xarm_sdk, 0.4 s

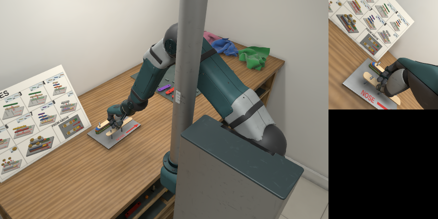R 57 599 63, 0 7 -100, 2 100 7, 4, tips 15 37 123, 23 55 125, 6 58 126. Base. Camera -509 -145 924, 59 50 -64, 66 -75 3
arm.set_servo_cartesian([57.2, 598.9, 63.1, 176.1, 0.1, 179.0])
arm.set_gripper_position(39)
arm.move_thumb(14.9, 37.3, 123.3)
arm.move_index(23.1, 55.1, 124.9)
arm.move_middle(6.3, 58.5, 125.8)
base.move(0.0, 0.0, 0.0)

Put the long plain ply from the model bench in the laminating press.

arm.set_servo_cartesian([57.2, 599.1, 60.9, 176.1, 0.1, 179.0])
arm.set_gripper_position(0)
arm.move_thumb(16.6, 47.1, 119.9)
arm.move_index(22.9, 52.4, 124.1)
arm.move_middle(5.9, 52.9, 123.1)
